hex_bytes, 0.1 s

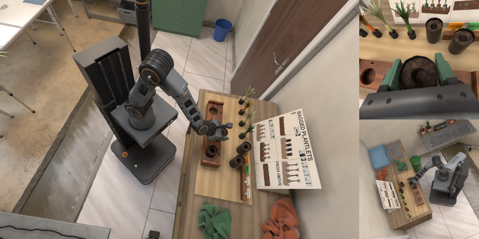R 325 788 355, 83 56 7, 9 0 -100, 57. Base. Camera 965, 10 88 47, 99 -11 0

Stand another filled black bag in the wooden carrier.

7797B580F81B7F77F8813800800800
